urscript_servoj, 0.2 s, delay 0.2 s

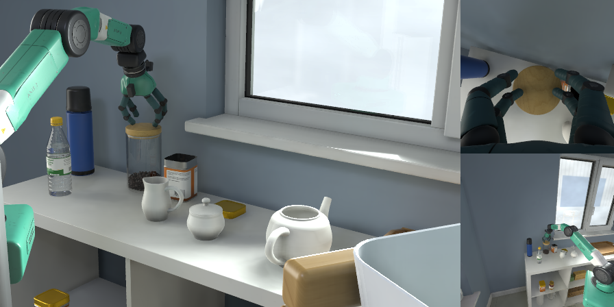R joints 29 53 51 0 52 89, 702 -354 203, 35 -19 -92, -47 -88 0, 59, tips 19 -39 146, 18 37 147, -18 35 146, -18 -34 146. Torso joints 777. Camera -1106 -275 607, 95 -17 -27, -17 -99 2
servoj([0.5048, 0.9229, 0.8957, 0.0049, 0.9148, 1.5560])
rq_move(135)
set_thumb([0.019, -0.039, 0.146])
set_index([0.018, 0.037, 0.147])
set_middle([-0.018, 0.035, 0.146])
set_ring([-0.018, -0.034, 0.146])
set_torso([0.777])

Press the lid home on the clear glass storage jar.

servoj([0.5044, 0.9517, 0.9058, 0.0044, 0.8811, 1.5566])
rq_move(118)
set_thumb([0.019, -0.042, 0.146])
set_index([0.018, 0.042, 0.146])
set_middle([-0.018, 0.047, 0.146])
set_ring([-0.018, -0.048, 0.146])
